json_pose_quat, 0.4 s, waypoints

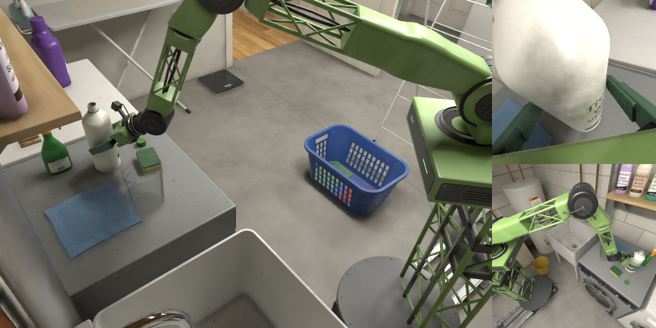R 1139 -20 110, 86 -2 -51, -2 -100 0, 104. Base. Camera 530 935 935, 10 -74 -66, -99 -15 2
{"arm": {"position": [1.139, -0.020, 0.110], "rotation": [0.005, 0.868, -0.007, 0.496], "gripper": 0.104}, "base": [0.000, 0.000, 0.000]}

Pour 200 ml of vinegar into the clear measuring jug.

{"arm": {"position": [1.139, -0.020, 0.109], "rotation": [0.001, 0.869, -0.009, 0.495], "gripper": 0.078}}
